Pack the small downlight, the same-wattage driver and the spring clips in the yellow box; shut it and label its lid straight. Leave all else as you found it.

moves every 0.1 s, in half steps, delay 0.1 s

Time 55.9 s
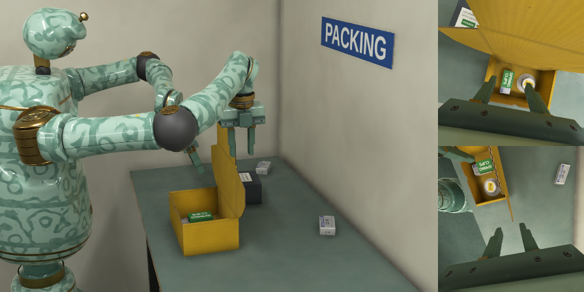C519 R512620593500600504597499524036e475582531 L483646641536593509524500403060e440582704

R500454500e489450504 L500456500e489448496
R498460500e491456504 L498462500e491456496
R498462500e491458504 L498462500e491458496
R500460500e491456504 L500458500e491454496
R500460500e491456504 L498458500e491456496
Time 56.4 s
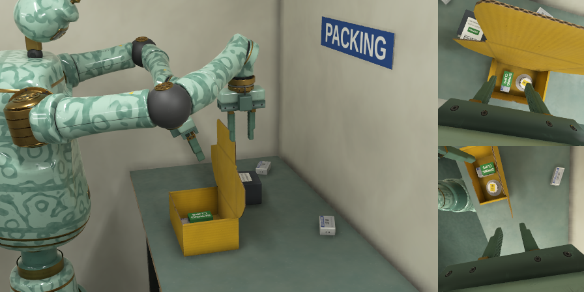C519 R512610593500600504597499524036e473572532 L483636641537592510524500403060e438572703

R498460500e493456505 L498460500e491456496
R500456500e493454505 L500458500e491454494
R500458500e493456505 L500458500e491452494
R500456500e493454505 L498456500500500502500e491450496
R498458500e493454505 L500458500e493452496
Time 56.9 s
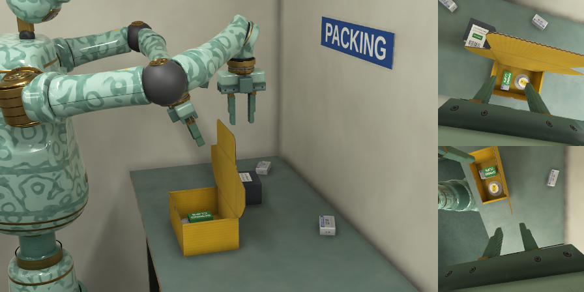C519 R512599593500600504597499524036e471560533 L483626641537592510524500403060e436560701

R498468500e493460505 L500466500e495458497
R500480500e497474504 L500478500e496472497
Re499488504 Le498486500
R500500500500500502500
L500498500
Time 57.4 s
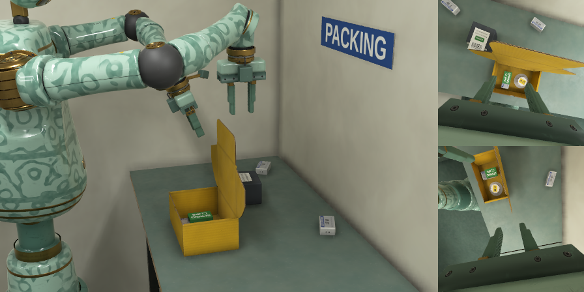C519 R512594593500600504597499524036e470552534 L483620641536593509524500403060e435551700

hold
R498496500
R498504500 L497498504500504500500
R500530500 L499504514505518505500
R500564498 L500510529510536512476
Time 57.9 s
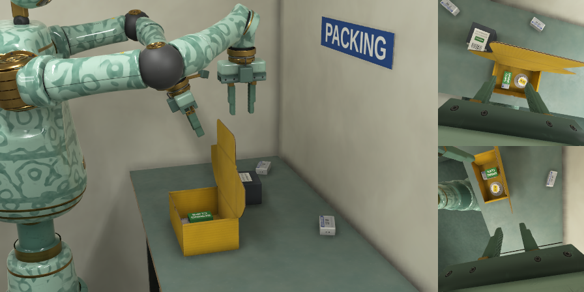C519 R512596593500600504597499524036e470554534 L483620642536593509519502402060e434551702

R498594498500500498500 L503514544513552517500
R498612498 L507516557512562519500
R498620500 L506520560512566519500
R498616498 L508520561512568519500
R498596498 L513520558511568517500
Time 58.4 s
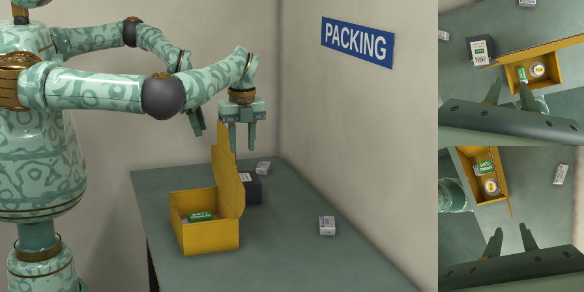C519 R512621593500600504597499524036e470567532 L485624654525597504471511405036e430557709

R499570496 L513522556509570516500
R500534498 L515522554505570515500
L517522557503570515500
R498498502 L517522555503570515500
L518522553502568513500
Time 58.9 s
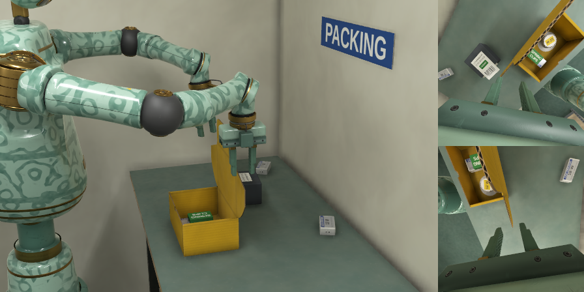C519 R512634593500600504597499524036e469576532 L489631670509600498416507446036e426566714

L514518540500558510500
L509512526499544506500
L504504511500524502500
hold
hold
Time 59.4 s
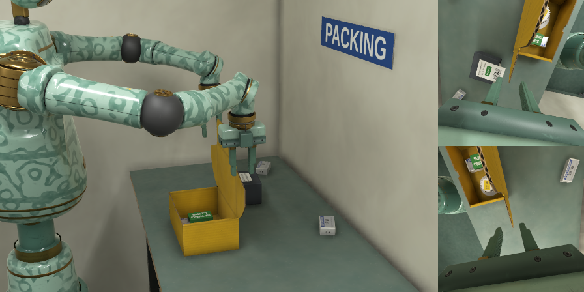C519 R512634593500600504597499524036e469576532 L492634677503600495403501476036e427570714

R500512498500504500500 L500512498500500500500
R502526498500508500500 L505528497500500502500
R500542500 L505544497
R500548500500502500494 L502550498500500500494
R498542502 L498542498
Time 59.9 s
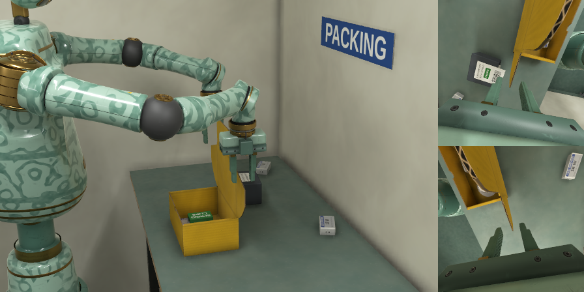C519 R513640593500600504598499520036e469578532 L493641676501600495403500476032e428573712

R500526502500500500470 L498528498500500500470
R500514502 L498514500
R498508500 L498508500
R496508499500508500500 L494508499502492500500
R490508498500518500500 L491508496502482500500
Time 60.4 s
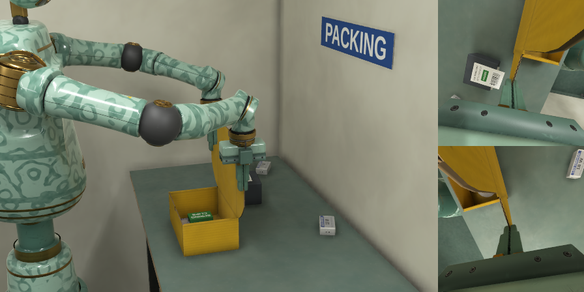C519 R512645593500600504598499519002e468582534 L492645676502600495403501474002e428577711

R482508498502532500500 L483508492500468500500
R474508499502546498500 L474508488500454500500
R467508501502558498500 L469508483500442500500
R464508505502564500500 L468508479500436500500
R465508511502568500500 L471508474500432502500e499484504
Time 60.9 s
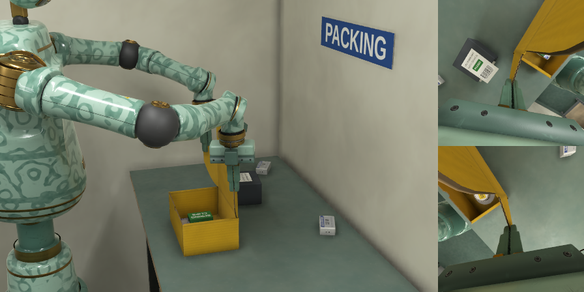C519 R506645593504600505599497484002e467581529 L487646673506600496419503441002e425576714

R467508514502568500500 L472508470500432502500
R468508518504568501500 L474508466500432502500
R469508522504568501500 L477508465498434502500
R472508525504568501500 L483508462498434502500
R476508528504568501500 L488508461497434504500
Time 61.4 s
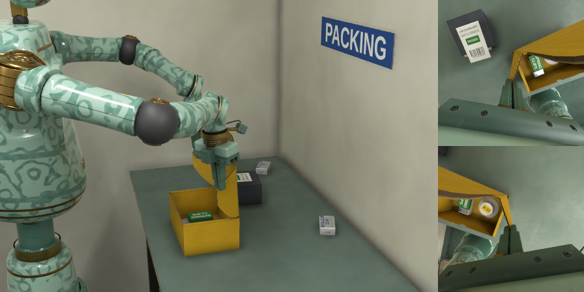C519 R497646597508600504572497431002e467580528 L481646666510600499468502405002e425572715

R482508529504566501500 L492508462497436504500
R484508527504562501500 L495508462496438501500
R488508526504558501500 L497508465496444501500
R491508525504552499500 L498508469496450499500
R492510519505542495500 L497510473497458495500
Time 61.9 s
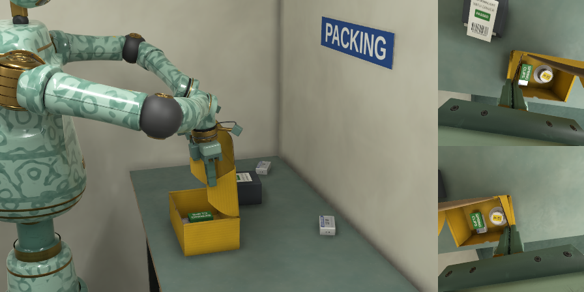C519 R492646605511599503526500403002e469578533 L480647657511599502522500403002e430570709

R490516510507532487500 L492516478500468490500
R482524500507520477500 L481524484502482478500
R475532493509510467500 L471532490506494469500
R471538490510504461500 L467538493510500463500
R471542490511502457500e485542483 L467542493510500459500
